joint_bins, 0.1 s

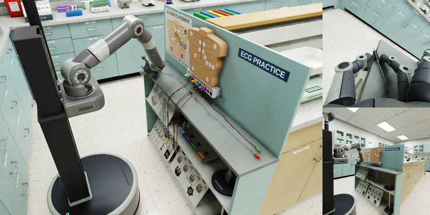R joints -14 61 12 90 -78 -56 111, 602 473 782, 0 89 -46, 88 22 42, 25, tips 0 -26 176, 30 125 157, 0 22 178, -30 125 157. Torso joints 683. Base. Camera 4 -1159 1580, 33 76 -56, 91 -42 -2

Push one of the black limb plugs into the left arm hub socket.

128 128 128 128 128 128 128 9 128 134 126 128 125 131 128 120 125 128 125 130 128 128 128 128
